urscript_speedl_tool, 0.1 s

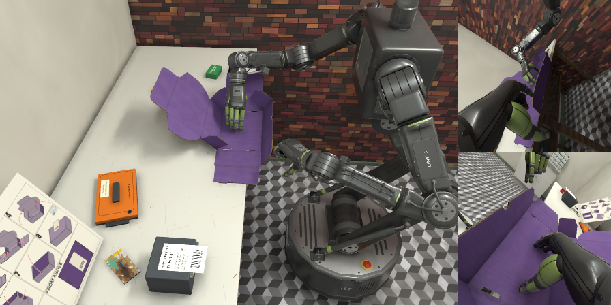R 22 895 1154, -2 100 -1, -9 -1 -100, 88, tips 15 -4 125, 20 96 126, 3 103 125, -12 99 122, -28 99 105. L 154 855 882, -41 86 31, 25 43 -87, 54, tips 15 0 124, 15 -94 125, 6 -44 74, -10 -40 66, -22 -39 60. Base. Camera 1711, -2 68 73, 100 2 0

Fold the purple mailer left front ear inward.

speedl(in_tool([-0.004, 0.001, 0.004, 0.00, 0.00, 0.00]), a=5) # right
rq_move(62) # right
set_thumb([0.000, 0.000, 0.000]) # right
set_index([0.000, 0.000, 0.000]) # right
set_middle([0.000, 0.000, 0.000]) # right
set_ring([0.000, 0.000, 0.000]) # right
set_little([0.000, 0.000, 0.000]) # right
speedl(in_tool([-0.042, 0.018, 0.104, -0.09, 0.14, 0.44]), a=5) # left
rq_move(112) # left
set_thumb([0.000, 0.000, 0.000]) # left
set_index([0.000, 0.000, 0.000]) # left
set_middle([0.000, 0.000, 0.000]) # left
set_ring([0.000, 0.000, 0.000]) # left
set_little([0.000, 0.000, 0.000]) # left
set_base([0.000, 0.000, 0.00])
